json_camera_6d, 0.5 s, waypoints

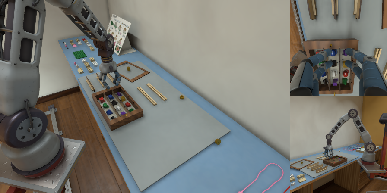R -198 -74 935, 1 78 63, 84 -34 41, 34, tips 18 -25 147, 18 25 147, -18 25 147, -18 -25 147. Base. Camera 1402, 0 -77 -63
{"arm": {"position": [-0.198, -0.074, 0.935], "rotation": [-0.538, -0.529, 0.656, 0.843, -0.345, 0.412], "gripper": 0.034, "thumb": [0.018, -0.025, 0.147], "index": [0.018, 0.025, 0.147], "middle": [-0.018, 0.025, 0.147], "ring": [-0.018, -0.025, 0.147]}, "base": [0.000, 0.000, 0.000]}

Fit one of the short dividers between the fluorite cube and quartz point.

{"arm": {"position": [-0.305, -0.158, 1.070], "rotation": [-0.530, -0.535, 0.658, 0.848, -0.331, 0.414], "gripper": 0.034, "thumb": [0.018, -0.025, 0.147], "index": [0.018, 0.025, 0.147], "middle": [-0.018, 0.025, 0.147], "ring": [-0.018, -0.025, 0.147]}, "base": [0.000, 0.000, 0.000]}
